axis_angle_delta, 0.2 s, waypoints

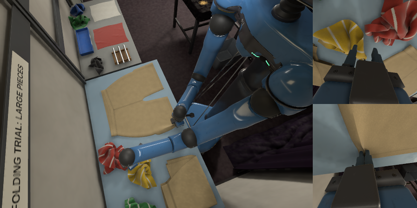R 340 84 815, 0 0 -100, 13 -99 0, 6. L 678 274 910, 14 2 -99, 44 -90 5, 46. Base. Camera 504 353 1826, -5 -40 -91, -98 21 -4

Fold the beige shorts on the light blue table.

right position: 0.0 -0.2 0.1; rotation: 0.92 0.40 0.00 1.1; gripper: 0.7
left position: 0.0 0.0 0.0
base: 0.0 0.0 0.0
